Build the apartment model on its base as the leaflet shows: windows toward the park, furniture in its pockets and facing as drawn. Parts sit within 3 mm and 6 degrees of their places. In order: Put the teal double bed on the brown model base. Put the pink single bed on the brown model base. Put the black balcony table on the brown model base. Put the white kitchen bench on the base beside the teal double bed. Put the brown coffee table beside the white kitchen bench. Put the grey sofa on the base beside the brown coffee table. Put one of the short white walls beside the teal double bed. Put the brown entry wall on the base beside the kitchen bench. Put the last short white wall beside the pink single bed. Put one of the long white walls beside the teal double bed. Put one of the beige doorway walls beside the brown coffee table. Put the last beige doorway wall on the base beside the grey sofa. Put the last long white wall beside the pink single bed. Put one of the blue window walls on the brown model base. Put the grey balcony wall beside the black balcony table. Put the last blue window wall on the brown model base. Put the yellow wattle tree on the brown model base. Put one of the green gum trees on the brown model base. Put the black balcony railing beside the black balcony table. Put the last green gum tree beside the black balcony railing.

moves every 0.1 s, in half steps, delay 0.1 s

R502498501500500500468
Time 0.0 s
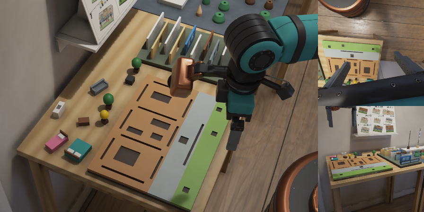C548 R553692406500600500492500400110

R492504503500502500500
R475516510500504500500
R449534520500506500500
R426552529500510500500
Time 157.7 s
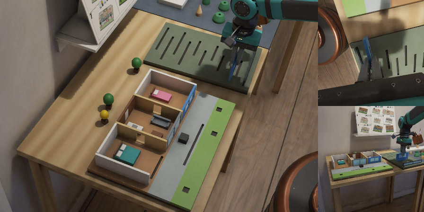C548 R575747512501600501407500535005

R427482388502500501500
R424482383502502501500
R422482381
R422482381501502498500
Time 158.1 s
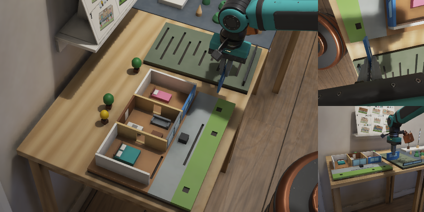C548 R563744494501600503407500536005

R421482380
R421484380501500498500
R421484380
R422484381500502500500
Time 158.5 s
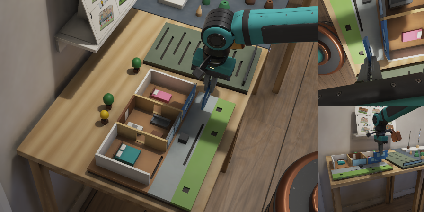C548 R549741474502600505407500537005

R422484381500502500500
R422484381502502501500
R421482380
R422482381501502498500
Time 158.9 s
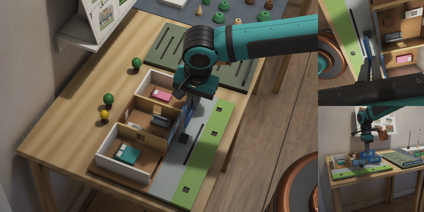C548 R534739452502600507407499538005

R424486383501500498500
R426488387501500498500
R435492400
R445496416500502500500
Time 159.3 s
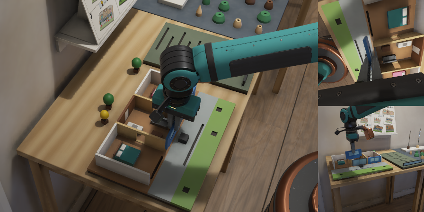C548 R523737435503600508407500538005

R460504439
R473512461
R487512478
hold
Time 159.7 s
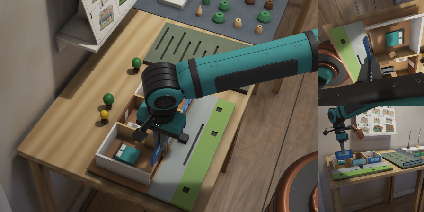C548 R516738425503600508408500539005

hold
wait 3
R500498503
R502498504
hold
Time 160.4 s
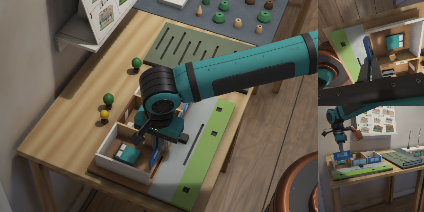C548 R516739424503600508408500539005

hold
R502496501
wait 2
R502506501
R502514501503500500500
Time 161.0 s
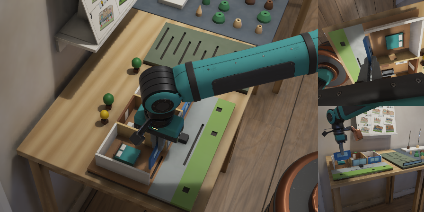C548 R516739424503600508408500539005

R502520501
R503518500
R503512497
R500508494
